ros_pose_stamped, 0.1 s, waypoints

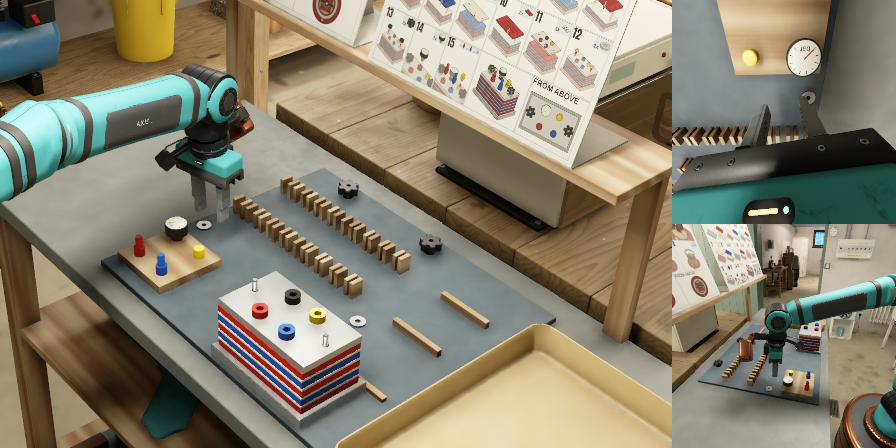R 684 153 79, 4 0 -100, -15 99 0, 40. Base. Camera -331 -1087 1146, 60 56 -56, 71 -71 5
pose: {position: {x: 0.6837, y: 0.1531, z: 0.0786}, orientation: {x: -0.075, y: 0.997, z: -0.001, w: 0.020}}
gripper: {position: 0.0400}
base: {forward: 0.0000, left: 0.0000, turn_left: 0.000}

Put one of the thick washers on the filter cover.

pose: {position: {x: 0.7006, y: 0.1928, z: 0.0446}, orientation: {x: -0.123, y: 0.992, z: 0.001, w: 0.003}}
base: {forward: -0.0004, left: 0.0000, turn_left: 0.000}
